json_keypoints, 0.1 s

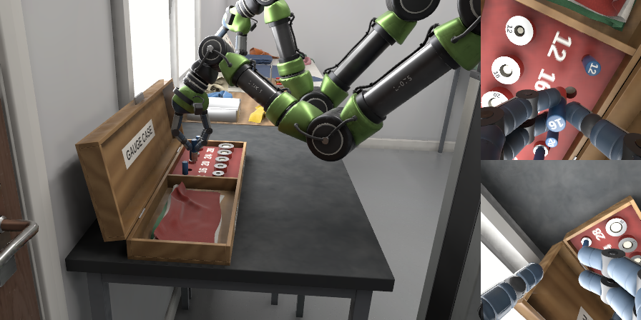R 576 -306 281, 31 0 -95, -80 54 -27, 30, tips 0 -24 145, 12 23 146, -12 23 147. L 632 -48 100, -4 -3 -100, 95 31 -5, 4, tips 0 11 145, 12 -9 146, -12 -11 146. Base. Camera 471 975 464, 3 -93 -36, -100 -5 3
{"right": {"points": [538.9, -305.4, 394.8, 596.3, -319.4, 287.4, 556.6, -292.5, 274.2], "thumb": [0.0, -24.0, 145.0], "index": [11.5, 23.1, 146.4], "middle": [-11.5, 22.6, 146.7]}, "left": {"points": [636.6, -44.8, 220.2, 642.9, -44.8, 99.8, 620.4, -52.1, 100.9], "thumb": [0.0, 11.2, 144.6], "index": [11.5, -8.8, 146.1], "middle": [-11.5, -10.6, 146.3]}, "base": [0.0, 0.0, 0.000]}

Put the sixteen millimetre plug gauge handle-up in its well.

{"right": {"points": [538.8, -305.1, 394.8, 596.5, -319.3, 287.6, 556.4, -292.2, 274.2], "thumb": [0.0, -24.3, 145.1], "index": [11.5, 23.2, 146.5], "middle": [-11.5, 22.2, 146.6]}, "left": {"points": [649.2, -50.5, 216.3, 653.3, -52.0, 96.0, 634.3, -58.0, 97.0], "thumb": [0.0, 5.3, 142.1], "index": [11.5, -4.1, 144.3], "middle": [-11.5, -3.9, 143.5]}}
